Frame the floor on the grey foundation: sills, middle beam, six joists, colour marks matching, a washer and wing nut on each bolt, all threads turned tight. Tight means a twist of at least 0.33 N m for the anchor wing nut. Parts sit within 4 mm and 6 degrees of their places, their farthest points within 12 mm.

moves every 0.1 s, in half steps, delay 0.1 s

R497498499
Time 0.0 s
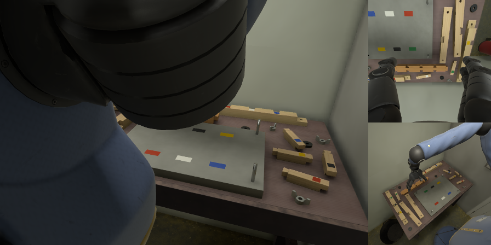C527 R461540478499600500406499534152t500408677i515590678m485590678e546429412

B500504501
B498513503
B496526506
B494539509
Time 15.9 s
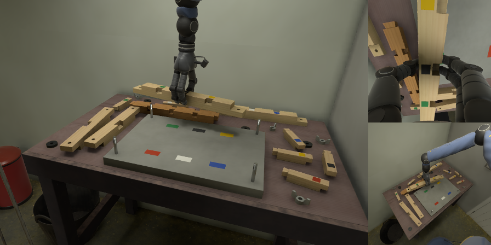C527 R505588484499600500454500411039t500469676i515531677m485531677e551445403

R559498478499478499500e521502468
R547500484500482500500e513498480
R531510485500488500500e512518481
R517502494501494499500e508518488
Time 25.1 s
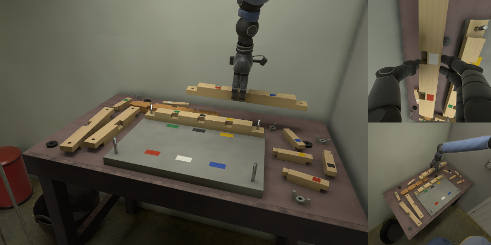C527 R557586494506597523474524406040t500470675i515533678m485533678e566452378

R428496407e519498450
R428496404e518502451
R430494405e516502450
R431492406
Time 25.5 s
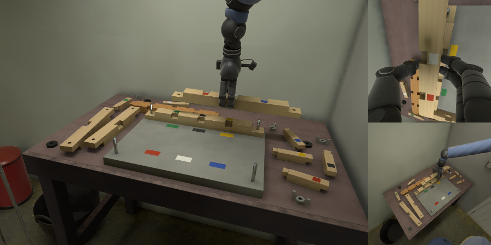C527 R543586474507597523474524406040t500470675i515533678m485533678e570451365

R430496405497500500500
R427494405
R428494407499502499500e510506463
R428496407e509504467
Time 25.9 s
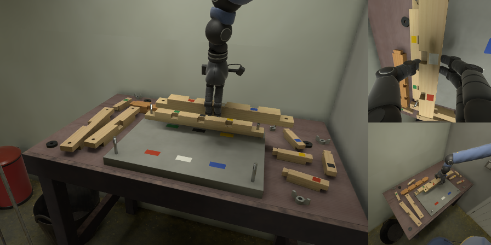C527 R529585455507597522474523406040t500470675i515533678m485533678e574452354

R430496408t500527490i500476492m500475492e507506466
R431496409e507508469
R434494412497500500500
R437496418e507530469
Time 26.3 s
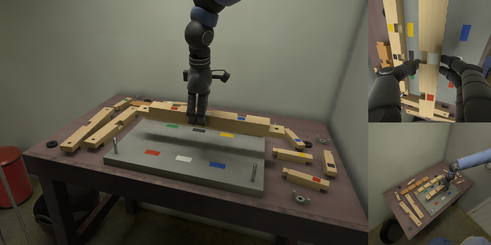C527 R515585436508597523473524407041t500470675i515533678m485533678e575453347

R442496424
R449500428499500499500
R451500435
R454504444
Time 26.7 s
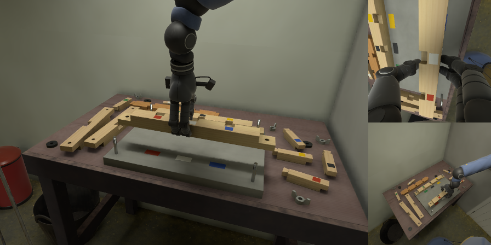C527 R503586420508597522473523407041t500470675i515533678m485533678e576458343

R461504453
R475506468
R485506481
R493502490499500499500
